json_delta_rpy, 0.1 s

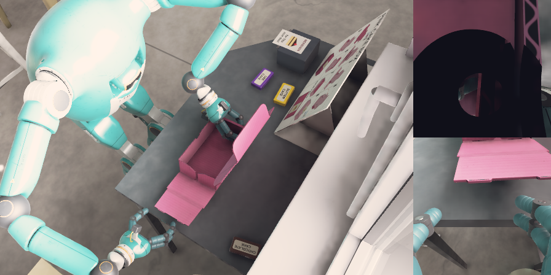R 476 -333 29, 0 88 -47, 100 0 1, 84, tips 0 -57 146, 12 45 147, -12 45 147. L 543 45 27, 78 -10 -62, -2 98 -19, 4, tips 0 11 145, 12 -9 145, -12 -10 146. Base. Camera 915 -529 1185, -35 38 -86, 84 53 -11

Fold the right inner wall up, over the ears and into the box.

{"right": {"position": {"x": 2.5, "y": 12.0, "z": 1.2}, "rotation": {"roll": 0.0, "pitch": -1.2, "yaw": 1.1}, "grip": 0.52, "thumb": {"thumb_x": 0.0, "thumb_y": 3.2, "thumb_z": 0.0}, "index": {"index_x": 0.0, "index_y": -3.4, "index_z": 0.0}, "middle": {"middle_x": 0.0, "middle_y": -3.6, "middle_z": 0.0}}, "left": {"grip": 0.00}}
